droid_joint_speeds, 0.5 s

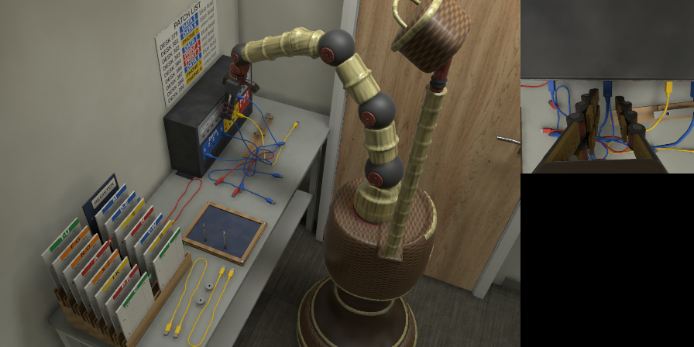R joints 27 17 19 84 7 48 -21, 644 -276 1023, 23 -1 -97, -17 -99 -3, 24. Torso joints 166. Camera 166 1292 2308, 15 -69 -71, -98 -22 0

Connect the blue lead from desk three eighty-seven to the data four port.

[-0.01, -0.23, 0.02, 0.18, 0.19, 0.19, -1.18, 0.82, 0.000]
